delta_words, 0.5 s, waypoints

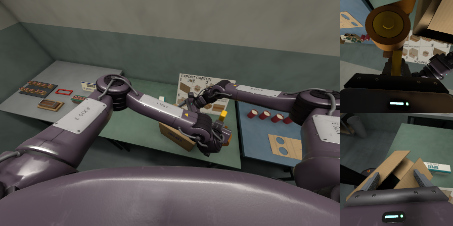R 61 595 368, -71 69 -12, -16 0 99, 96. L 242 503 253, 53 57 63, -82 14 56, 22. Base. Camera 846, 0 84 54, 100 0 0

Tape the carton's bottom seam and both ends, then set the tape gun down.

R left 1 down 45 away 1 ccw 11 close 16 L left 9 down 1 away 6 tipaway 0 close 22 B500500500
